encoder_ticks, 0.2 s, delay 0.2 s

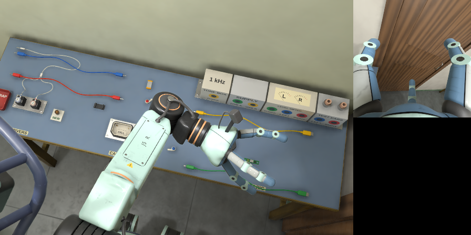R joints 3 -12 123 -83 93 -149, 266 -263 492, -15 -99 -7, -99 16 0, 142, tips 0 -80 147, 69 40 147, -69 40 147. Torso joints 234. Base. Camera 35 -135 1323, 31 11 -94, 34 -94 1
2083,1911,3447,1105,3102,352,142,0,-80,147,69,40,147,-69,40,147,234,0,0,2048

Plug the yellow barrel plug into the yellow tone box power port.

2051,1861,3532,1073,2976,356,109,0,-64,146,52,30,147,-52,30,147,234,0,0,2048
